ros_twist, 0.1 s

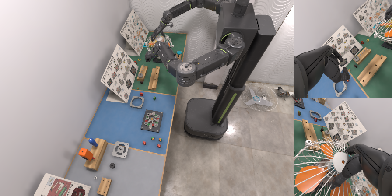R 562 -244 219, -2 3 -100, 79 61 1, 81, tips 14 -17 101, 14 95 101, 4 95 102, -7 99 97, -23 85 87. L 543 126 310, -3 -14 -99, -97 25 0, 12, tips 14 -22 90, 15 -56 92, 5 -37 62, -8 -34 55, -18 -34 49. Base. Camera 303 985 1127, 20 -54 -82, -97 -22 -9

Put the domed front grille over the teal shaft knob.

right_twist: {linear: {x: 0.006, y: 0.002, z: -0.021}, angular: {x: 0.00, y: 0.00, z: 0.00}}
right_gripper: {position: 0.081}
right_thumb: {thumb_x: 0.000, thumb_y: 0.000, thumb_z: 0.000}
right_index: {index_x: 0.000, index_y: 0.000, index_z: 0.000}
right_middle: {middle_x: 0.000, middle_y: 0.000, middle_z: 0.000}
right_ring: {ring_x: 0.000, ring_y: 0.000, ring_z: 0.000}
right_little: {little_x: 0.000, little_y: 0.000, little_z: 0.000}
left_twist: {linear: {x: 0.000, y: 0.000, z: 0.000}, angular: {x: 0.00, y: 0.00, z: 0.00}}
left_gripper: {position: 0.011}
left_thumb: {thumb_x: 0.000, thumb_y: 0.000, thumb_z: 0.000}
left_index: {index_x: 0.000, index_y: 0.000, index_z: 0.000}
left_middle: {middle_x: 0.000, middle_y: 0.000, middle_z: 0.000}
left_ring: {ring_x: 0.000, ring_y: 0.000, ring_z: 0.000}
left_little: {little_x: 0.000, little_y: 0.000, little_z: 0.000}
cmd_vel: {linear: {x: 0.000, y: 0.000}, angular: {z: 0.00}}
